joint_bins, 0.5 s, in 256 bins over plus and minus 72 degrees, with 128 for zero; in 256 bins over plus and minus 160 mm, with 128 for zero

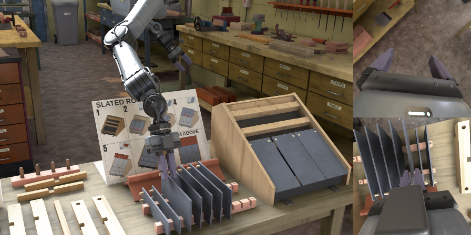R joints -50 17 78 64 -43 -25 64, -189 -790 112, 1 -47 -88, -100 -2 0, 16. L joints -3 74 -38 101 -15 -2 -147, 428 382 140, 55 -38 -74, -75 -61 -25, 94. Torso joints 545. Base. Camera -597 -1732 671, 39 85 -35, 91 -41 1

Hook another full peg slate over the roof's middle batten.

128 128 128 128 129 128 128 0 128 128 128 128 128 128 128 255 128 128 128 128
